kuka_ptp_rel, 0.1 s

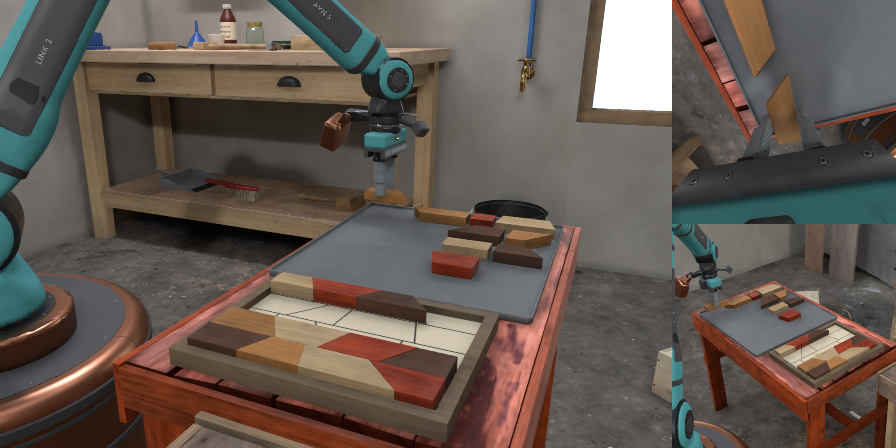R joints -46 25 104 0 51 -127, 582 540 624, 0 0 -100, -12 -99 0, 34. Camera 939 -603 926, -36 88 -30, 93 38 -1

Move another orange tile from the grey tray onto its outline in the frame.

PTP_REL {A1 1.84, A2 -0.78, A3 0.75, A4 0.02, A5 0.07, A6 6.43}
GRIP(24.0)
